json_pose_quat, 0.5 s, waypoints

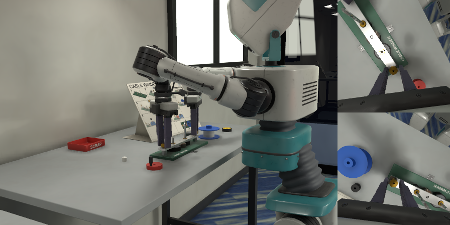R 455 -109 56, 0 0 -100, -38 93 0, 37. L 432 151 56, 0 0 -100, -94 33 0, 37. Base. Camera -409 1271 394, 58 -80 -15, -81 -59 -2
{"right": {"position": [0.455, -0.109, 0.056], "rotation": [0.001, -0.193, 0.981, 0.001], "gripper": 0.037}, "left": {"position": [0.432, 0.151, 0.056], "rotation": [0.001, 0.578, -0.816, -0.002], "gripper": 0.037}, "base": [0.000, 0.000, 0.000]}

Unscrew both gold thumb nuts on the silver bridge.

{"right": {"position": [0.455, -0.109, 0.057], "rotation": [0.001, 0.319, 0.948, -0.001]}, "left": {"position": [0.432, 0.150, 0.056], "rotation": [-0.001, 0.096, -0.995, -0.003]}}
